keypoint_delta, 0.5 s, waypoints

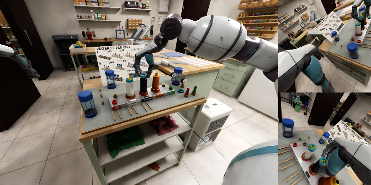R 26 219 560, -1 100 0, -79 0 61, 31, tips 20 30 153, 33 82 155, 8 82 155. L -445 167 344, 1 100 1, -14 1 -99, 119, tips 21 14 152, 30 -130 154, 6 -130 154. Camera 393, 0 52 85, 100 0 0

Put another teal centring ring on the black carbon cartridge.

R500511500488500509512501491t501514497i499493498m500494498 L500500500
